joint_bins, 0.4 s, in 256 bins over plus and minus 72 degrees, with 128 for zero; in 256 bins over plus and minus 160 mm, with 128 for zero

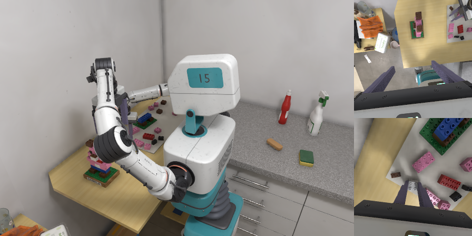R joints 99 28 -103 72 -79 84 110, 564 -179 25, 0 0 -100, -92 -39 0, 31. L joints 161 30 -118 87 148 -109 51, 331 173 379, 0 0 -100, 0 -100 0, 128. Torso joints 343. Base. Camera -286 838 1004, 39 -74 -55, -89 -46 0

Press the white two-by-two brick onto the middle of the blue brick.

136 139 133 126 130 140 83 0 128 128 128 128 128 128 128 255 128 128 128 128
